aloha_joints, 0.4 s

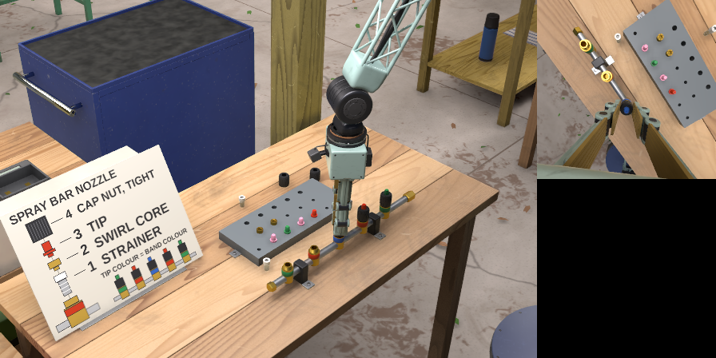R joints -14 49 106 0 25 10, 769 191 107, 0 0 -100, 7 -100 0, 29. Torso joints 249. Base. Camera 890 1667 1248, 3 -82 -57, -100 -4 0
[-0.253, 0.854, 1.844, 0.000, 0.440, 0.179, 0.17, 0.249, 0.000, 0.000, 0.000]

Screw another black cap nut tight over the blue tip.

[-0.253, 0.856, 1.837, 0.003, 0.452, 0.844, 0.12, 0.249, 0.000, 0.000, 0.000]
